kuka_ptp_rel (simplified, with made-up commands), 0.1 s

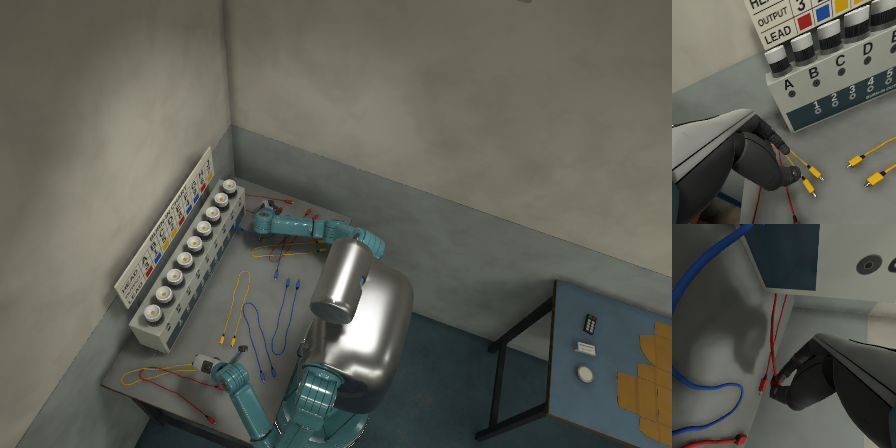R joints 29 35 -26 82 -17 -96 28, 457 -513 68, -44 -62 -65, 83 -56 -4, 0, tips 14 34 124, 17 56 125, 7 44 65. L joints 6 29 -15 135 18 -82 47, 416 186 136, 9 -31 -94, -99 -15 -5, 12, tips 15 -28 124, 15 -66 125, 6 -44 74. Torso joints 349. Base. Camera 76 561 1726, 6 -55 -83, -94 -31 14

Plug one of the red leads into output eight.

R: PTP_REL {A1 -1.52, A2 2.14, A3 -0.54, A4 4.85, A5 2.07, A6 1.56, A7 -2.64}
R: GRIP(0.0)
R: SET_middle({middle_x 0.0, middle_y 1.1, middle_z -0.7})
